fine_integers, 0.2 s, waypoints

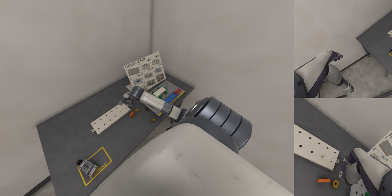R 529 -281 101, 0 0 -100, 100 -9 0, 0, tips 17 39 106, 19 52 107, 7 43 69, -10 41 61, -22 40 56. L 331 511 484, 0 0 -100, -100 0 0, 96, tips 15 12 123, 21 -106 124, 4 -106 125, -13 -107 122, -28 -104 102. Base. Head -45 50. Camera 104 -54 720, 45 -45 -77, -71 -71 0
52902,-28078,10061,-23230,-21123,3,0,1719,3883,10565,1915,5189,10732,662,4335,6887,-1028,4093,6136,-2151,4014,5556,33149,51074,48431,-22209,22214,11,9600,1500,1198,12309,2112,-10565,12424,399,-10619,12530,-1256,-10691,12154,-2815,-10436,10223,0,0,0,-7836,8742

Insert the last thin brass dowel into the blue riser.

54523,-25035,10360,-22764,-21625,4,484,1719,3183,10665,1715,6189,10832,661,4336,7045,-1027,3893,6436,-2064,3915,5829,33178,51083,48420,-22207,22217,18,9600,1500,1195,12310,2112,-10563,12425,399,-10616,12531,-1257,-10692,12153,-2816,-10435,10223,0,-5,1,-7813,8740
